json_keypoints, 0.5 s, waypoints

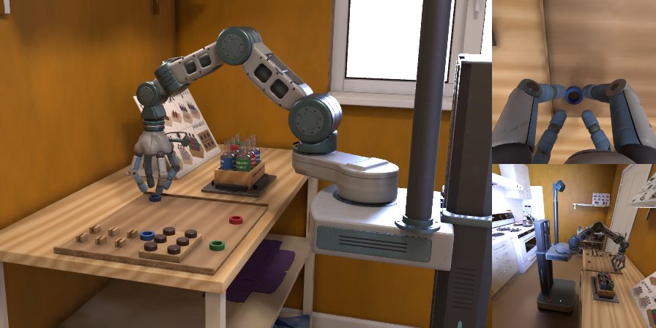R 663 -114 853, 0 0 -100, 69 72 0, 44, tips 0 -32 157, 31 0 157, 0 32 158, -31 0 157. Base. Camera -69 1365 1331, 29 -93 -25, -95 -30 1
{"arm": {"points": [662.7, -114.8, 972.8, 640.5, -137.7, 852.7, 685.0, -91.1, 852.9], "thumb": [0.0, -31.6, 157.4], "index": [31.1, 0.0, 157.2], "middle": [0.0, 31.9, 157.7], "ring": [-31.1, 0.0, 157.5]}, "base": [0.0, 0.0, 0.000]}

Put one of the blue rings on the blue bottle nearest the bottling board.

{"arm": {"points": [662.8, -115.0, 944.4, 640.8, -138.0, 824.3, 685.4, -91.3, 824.6], "thumb": [0.0, -31.3, 157.6], "index": [31.2, 0.0, 157.1], "middle": [0.0, 32.2, 157.8], "ring": [-31.2, 0.0, 157.4]}, "base": [-0.1, 0.0, 0.000]}
